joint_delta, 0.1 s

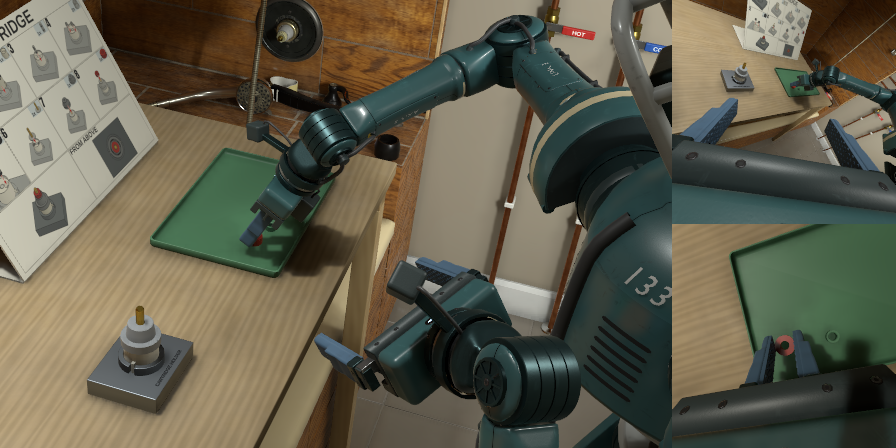R joints 30 88 -48 113 -124 58 61, 431 -475 38, 43 -20 -88, -42 -91 0, 23. L joints 42 20 -20 144 -113 88 36, 340 11 303, 36 -85 -39, -79 -50 35, 110. Torso joints 368. Base. Camera 495 687 870, -13 -81 -57, -99 9 9

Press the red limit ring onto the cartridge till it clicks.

R542484539529530586487488 B500500500
